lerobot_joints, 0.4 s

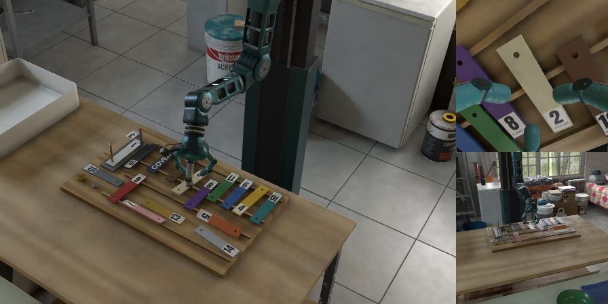R joints 11 0 95 25 -59 140, 450 -33 55, 6 0 -100, -93 -37 -5, 50, tips 0 -34 139, 29 17 138, -29 17 138. Torso joints 841. Base. Camera 1652 707 1326, -69 -35 -64, -48 88 3
{"j1.pos": 11.2, "j2.pos": -0.5, "j3.pos": 95.5, "j4.pos": 24.6, "j5.pos": -58.7, "j6.pos": 140.4, "grip.pos": 34, "thumb_x.pos": 0.0, "thumb_y.pos": -33.7, "thumb_z.pos": 138.8, "index_x.pos": 28.6, "index_y.pos": 16.5, "index_z.pos": 138.0, "middle_x.pos": -28.6, "middle_y.pos": 16.5, "middle_z.pos": 138.0, "t1.pos": 840.6, "forward.pos": 0.0, "left.pos": 0.0, "turn_left.pos": 0.0}

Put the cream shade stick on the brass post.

{"j1.pos": 11.5, "j2.pos": -1.3, "j3.pos": 90.4, "j4.pos": 27.5, "j5.pos": -51.8, "j6.pos": 136.1, "grip.pos": 34, "thumb_x.pos": 0.0, "thumb_y.pos": -33.7, "thumb_z.pos": 138.7, "index_x.pos": 29.1, "index_y.pos": 16.8, "index_z.pos": 138.0, "middle_x.pos": -29.1, "middle_y.pos": 16.8, "middle_z.pos": 138.0, "t1.pos": 840.6, "forward.pos": 0.0, "left.pos": 0.0, "turn_left.pos": 0.0}
